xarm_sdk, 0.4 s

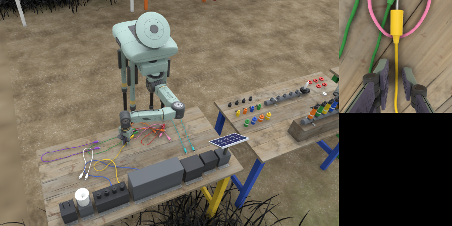R 548 -341 838, 0 0 -100, 80 60 0, 20. Base. Camera 1765 -690 2399, -62 34 -71, 41 91 7
arm.set_servo_cartesian([547.8, -340.7, 838.1, 179.9, 0.1, 126.7])
arm.set_gripper_position(141)
base.move(0.0, 0.0, 0.0)

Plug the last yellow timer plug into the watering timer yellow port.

arm.set_servo_cartesian([547.9, -340.5, 837.4, 179.8, 0.1, 126.7])
arm.set_gripper_position(0)
base.move(0.0, -0.1, 0.0)
